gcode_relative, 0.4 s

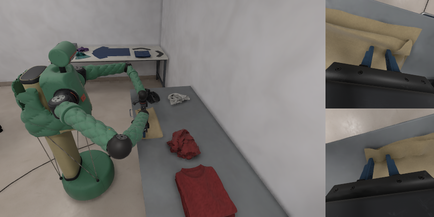R 599 -211 818, 0 0 -100, -1 100 0, 33. L 625 88 819, 0 0 -100, 0 100 0, 32. Base. Camera 492 -1208 1814, 20 79 -58, 98 -21 5

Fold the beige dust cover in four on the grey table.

T1 G91 G1 X0.1 Y0.0 Z-2.4 A0.0 B0.1 C0.0 S29.8
T2 G91 G1 X0.2 Y0.0 Z-2.9
